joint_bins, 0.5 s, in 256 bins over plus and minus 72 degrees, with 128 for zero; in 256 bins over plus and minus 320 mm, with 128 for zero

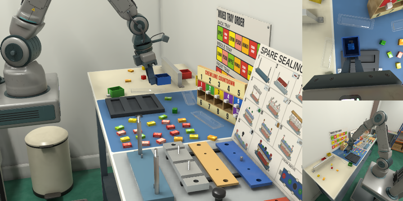R joints 21 24 15 121 -8 23 -6, 520 -60 88, 21 2 -98, 7 -100 0, 13. Torso joints 505. Base. Camera 205 -1472 558, 20 91 -36, 97 -22 -3

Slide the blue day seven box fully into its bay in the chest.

147 136 134 113 130 137 104 15 128 128 128 128
